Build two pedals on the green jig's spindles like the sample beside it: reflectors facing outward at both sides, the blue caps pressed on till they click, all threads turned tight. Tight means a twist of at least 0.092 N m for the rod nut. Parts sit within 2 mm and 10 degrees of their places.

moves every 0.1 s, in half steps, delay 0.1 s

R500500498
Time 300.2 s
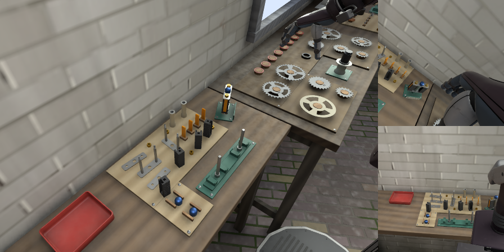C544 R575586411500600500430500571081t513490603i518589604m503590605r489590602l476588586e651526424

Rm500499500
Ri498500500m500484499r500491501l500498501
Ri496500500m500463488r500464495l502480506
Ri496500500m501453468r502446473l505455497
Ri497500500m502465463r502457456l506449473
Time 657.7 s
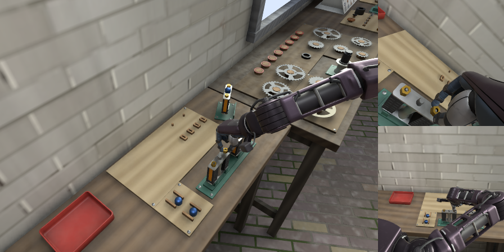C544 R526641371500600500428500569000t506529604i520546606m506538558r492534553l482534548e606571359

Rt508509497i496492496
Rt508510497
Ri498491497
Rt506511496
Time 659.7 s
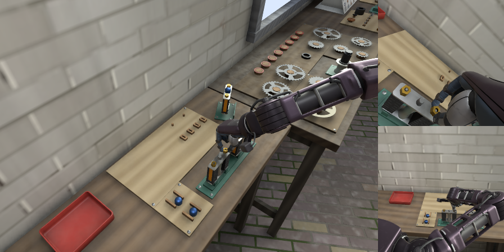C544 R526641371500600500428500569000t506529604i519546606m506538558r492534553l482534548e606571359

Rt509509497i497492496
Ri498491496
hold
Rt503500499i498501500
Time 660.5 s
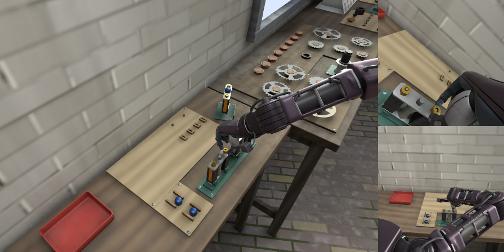C544 R526641371500600500428500569008t514524604i513551605m506538558r492534553l482534548e606571359

Rt490502500i508498500
Rt489505500i510495500
Rt493506500i506494500
Rt500507500i501493499
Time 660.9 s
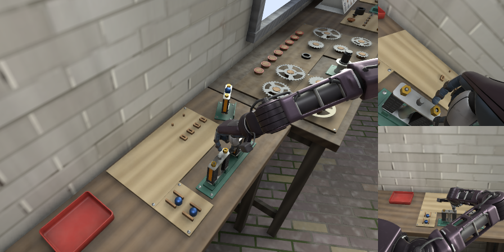C544 R526641371500600500428500569004t502527604i523549606m506538558r492534553l482534548e606571359

Rt506510499i496491497
Rt509510499i495490497
Rt509506499i496493498
hold
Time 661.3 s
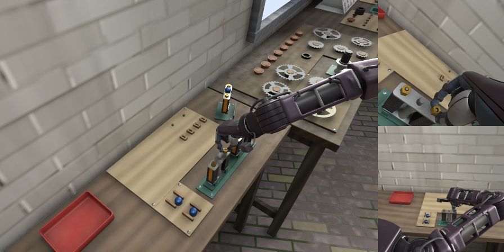C544 R526641371500600500428500569000t504531604i521545605m506538558r492534553l482534548e606571359

Rt509506498i497494497
Ri496493497
Rt508508497i496493496
Rt508509497
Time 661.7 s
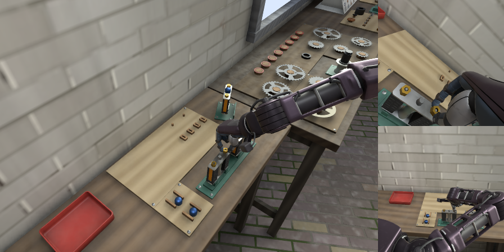C544 R526641371500600500428500569001t507529604i518546606m506538558r492534553l482534548e606571359

Rt508510497i498492497
hold
Ri499491497
Rt503499500i498502500
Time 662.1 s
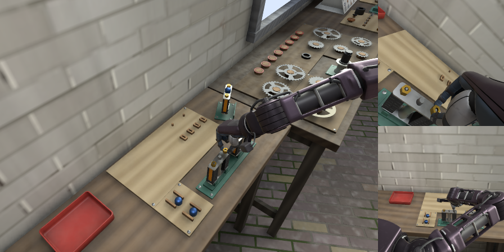C544 R527641371500600500428500569003t511528604i514548606m506538558r492534553l482534548e606571359

Rt503496500i499505500
Rt501496499
Rt498497499i503503499
Rt492500500i507500500
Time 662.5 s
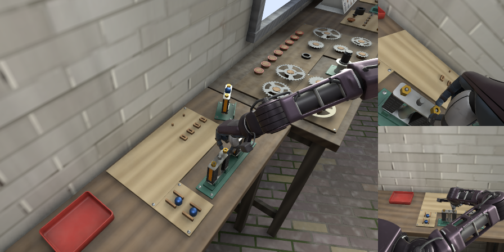C544 R526641371500600500428500569008t513524604i513552606m506538558r492534553l482534548e606571359

Rt489504500i509496500
Rt490506500i508495500
Rt497507499i503493499
Rt504509499i497492498
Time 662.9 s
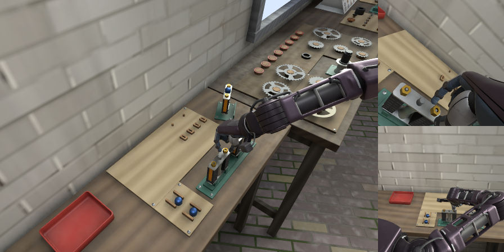C544 R526641371500600500428500569003t502527604i523549605m506538558r492534553l482534548e606571359

Rt509510498i495490497
Rt510506499i496493498
hold
Ri497494498
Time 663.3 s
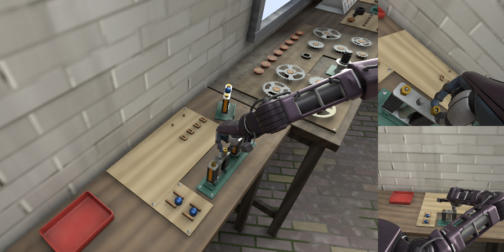C544 R526641371500600500428500569000t505531604i521545605m506538558r492534553l482534548e606571359

Rt508507498i496493497
hold
Rt508508497i496492496
Rt508509497
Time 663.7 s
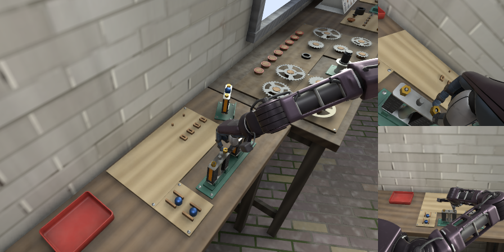C544 R526641371500600500428500569002t508528604i517547605m506538558r492534553l482534548e606571359

Rt508510497
Ri500491497
Rt503500499i499501500
Rt503497499i499504500
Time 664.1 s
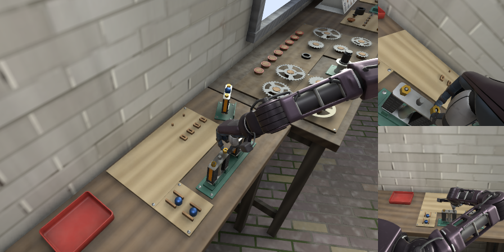C544 R527641371500600500428500569003t511527604i514548605m506538558r492534553l482534548e606571359

Rt502496500i499505500
Rt499497500i501504500
Rt494499500i506501500
Rt490503500i509498500
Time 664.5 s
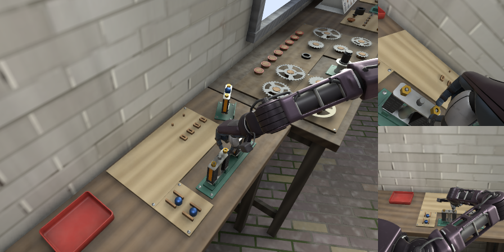C544 R526641371500600500428500569009t512523604i514553605m506538558r492534553l482534548e606571359

Rt490505500i510495500
Rt494506500i505494500
Rt501508500i499492499
Rt507510499i495490497
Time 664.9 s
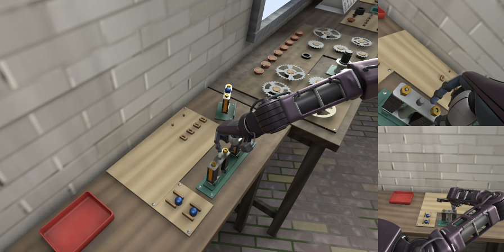C544 R526641371500600500428500569002t502528604i524548606m506538558r492534553l482534548e606571359

Rt509510498i495490496
Rt509506499i496494498
hold
Rt509506498
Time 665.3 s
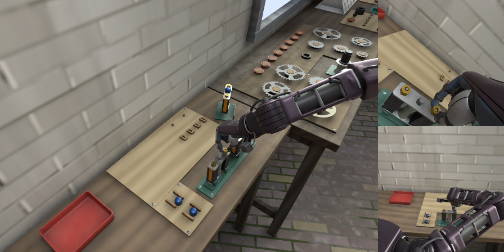C544 R526641371500600500428500569000t506530604i520546606m506538558r492534553l482534548e606571359

Ri497493497
Rt509508497i497492496
Ri496492496
hold
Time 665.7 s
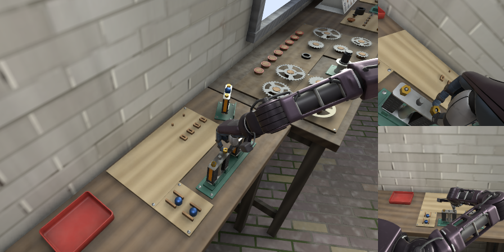C544 R526641371500600500428500569002t508528604i517547605m506538558r492534553l482534548e606571359

Rt507511497
Rt506511496
Rt502499499i499502500
Rt502496499i499505500
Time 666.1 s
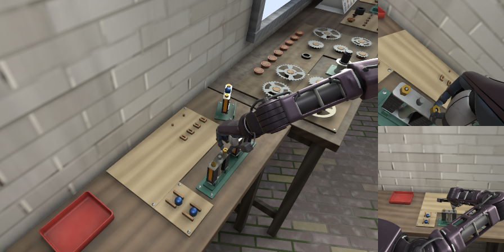C544 R527641371500600500428500569003t512527604i514548605m506538558r492534553l482534548e606571359

Rt501496500
Rt497498500i504503500
Rt491501500i508499500
Rt489504500i510496500
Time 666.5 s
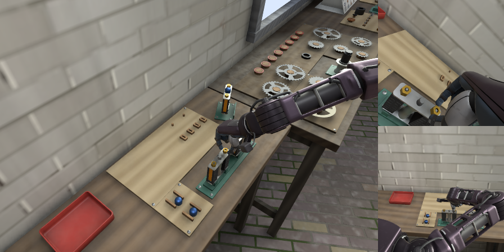C544 R526641371500600500428500569009t511523604i515553605m506538558r492534553l482534548e606571359

Rt492506500i507494500
Rt499507499i502493499
Rt505509499i497491498
Rt508510499i494490497
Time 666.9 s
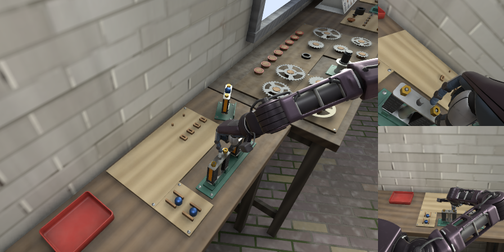C544 R526641371500600500428500569000t503530604i523546605m506538558r492534553l482534548e606571359

Rt509506500i496493498
Ri496494498
Rt509506498
Ri497493497
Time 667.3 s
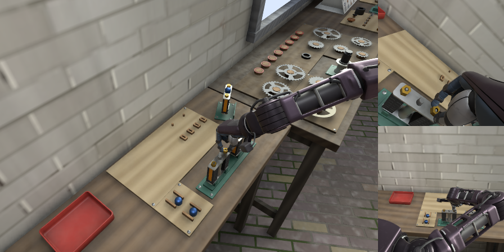C544 R526641371500600500428500569000t506530605i520546606m506538558r492534553l482534548e606571359

Rt508508497i497493496
Rt508509497i497492496
Ri497492496
Rt507510497
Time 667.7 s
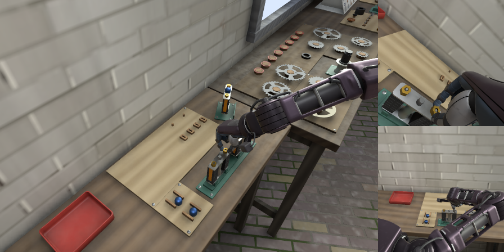C544 R526641371500600500428500569002t509528604i516547605m506538558r492534553l482534548e606571359

Rt507511496
Rt503500499i499501500
Rt502497499i499504500
Rt501496500i499505500
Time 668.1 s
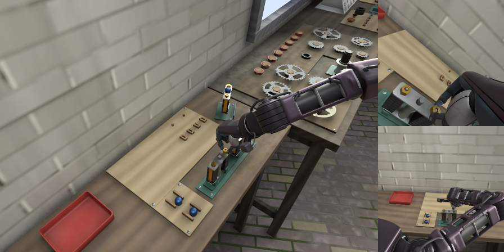C544 R527641371500600500428500569005t512526604i513549605m506538558r492534553l482534548e606571359

Rt498497500i502504500
Rt493500500i506501500
Rt490503500i510497500
Rt490505500i509495500
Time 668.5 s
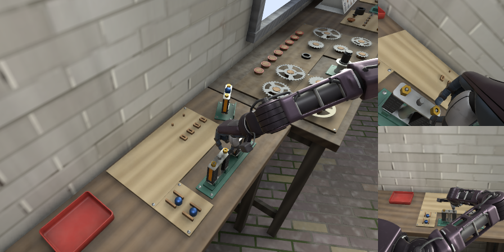C544 R526641371500600500428500569009t509524604i517553605m506538558r492534553l482534548e606571359

Rt496506500i504494500
Rt502508499i498492498
Rt508510498i495489497
Rt509507499i495492498
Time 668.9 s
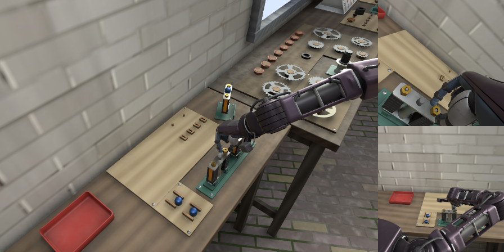C544 R526641371500600500428500569000t504531604i522545605m506538558r492534553l482534548e606571359

hold
Rt508506499
Rt508507498i497493497
Rt509508498
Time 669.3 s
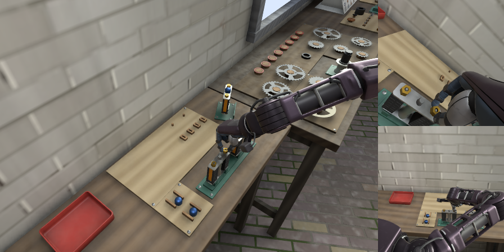C544 R526641371500600500428500569000t506530604i519546606m506538558r492534553l482534548e606571359

Rt509508497i497492496
Ri497492496
Rt508510496
hold
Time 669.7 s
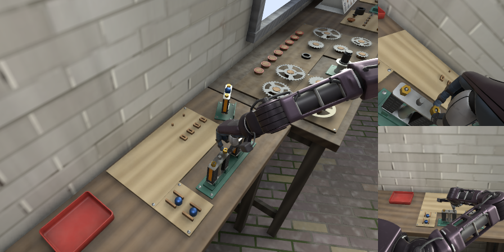C544 R526641371500600500428500569003t510528604i515548605m506538558r492534553l482534548e606571359

Rt503500500i498501500
Rt503498500i499503500
Rt502496500i499505500
Rt500497500i501504500
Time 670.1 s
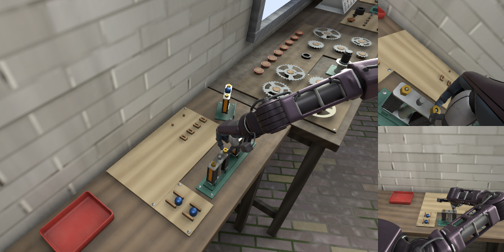C544 R526641371500600500428500569006t513525604i513550605m506538558r492534553l482534548e606571359

R500500498t495499500i505502500
Rt490502500i508498500
Rt489505500i509495500
Rt493506500i506494500
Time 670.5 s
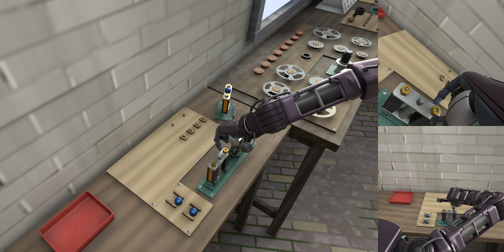C544 R526641371500600500428500569008t506524604i520552605m506538558r492534553l482534548e606571359

Rt500507499i501493499
Rt506509499i496491498
Rt509510498i495490497
Rt509506499i496493498
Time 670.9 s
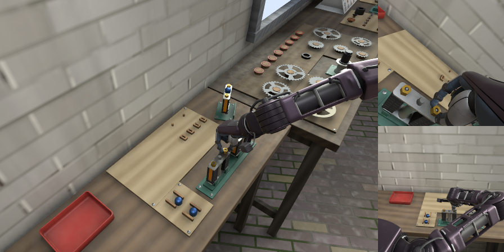C544 R526641371500600500428500569000t504531604i521545605m506538558r492534553l482534548e606571359

hold
Rt509506499
Rt508507498i496493497
Rt509508497i496493496
